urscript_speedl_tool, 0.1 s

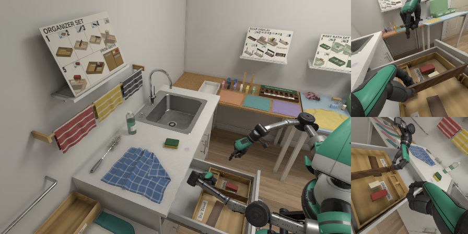R 406 957 887, 0 100 -1, -99 0 -12, 0, tips 33 78 94, 29 110 122, 5 40 64, -10 37 59, -22 38 54. L 228 1047 737, 39 92 -10, -37 5 -93, 2, tips 15 -39 124, 23 -56 125, 8 -56 125, -10 -43 56, -22 -42 51. Base. Camera 1164, 1 59 81, 100 -1 0

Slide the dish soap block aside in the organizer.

speedl(in_tool([0.000, 0.000, 0.000, 0.00, 0.00, 0.00]), a=5) # right
rq_move(255) # right
set_thumb([0.000, 0.000, 0.000]) # right
set_index([0.000, 0.000, 0.000]) # right
set_middle([0.000, 0.000, 0.000]) # right
set_ring([0.000, 0.000, 0.000]) # right
set_little([0.000, 0.000, 0.000]) # right
speedl(in_tool([0.007, 0.003, 0.001, 0.00, 0.00, 0.00]), a=5) # left
rq_move(255) # left
set_thumb([0.000, 0.000, 0.000]) # left
set_index([0.000, 0.000, 0.000]) # left
set_middle([0.000, 0.000, 0.000]) # left
set_ring([0.000, 0.000, 0.000]) # left
set_little([0.000, 0.000, 0.000]) # left
set_base([0.000, 0.000, 0.00])
